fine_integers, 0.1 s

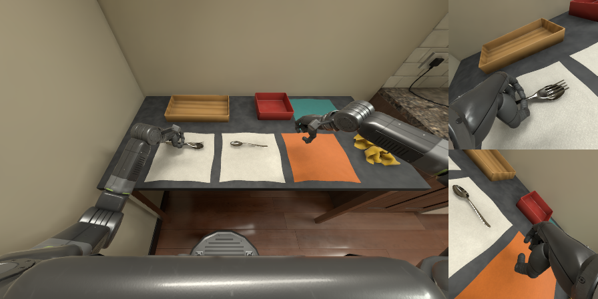R 501 -329 113, 0 0 -100, 97 26 0, 15, tips 17 26 106, 17 68 108, 7 44 74, -10 40 66, -22 39 59. L 533 202 25, 0 -31 -95, -100 -2 1, 0, tips 18 -36 106, 20 -52 108, 7 -45 63, -10 -43 56, -22 -42 51. Base. Head 0 53. Camera 68 -1 592, 60 0 -80, 0 -100 0
50063,-32915,11264,19146,24887,37,1472,1689,2614,10619,1701,6823,10813,665,4350,7384,-1012,4000,6642,-2152,3942,5946,53293,20198,2502,20694,-20322,3219,0,1797,-3568,10638,1976,-5231,10811,672,-4463,6273,-1028,-4268,5630,-2161,-4209,5090,0,0,0,5,9182

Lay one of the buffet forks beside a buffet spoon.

50072,-32906,11261,19142,24908,55,1453,1663,2605,10625,1686,6827,10807,667,4360,7350,-1015,4005,6586,-2130,3943,5960,53278,20224,1938,20696,-20314,3220,0,1929,-4136,10338,2013,-4887,10639,670,-4465,6264,-1040,-4250,5669,-2116,-4221,5093,9,7,-1,5,9173
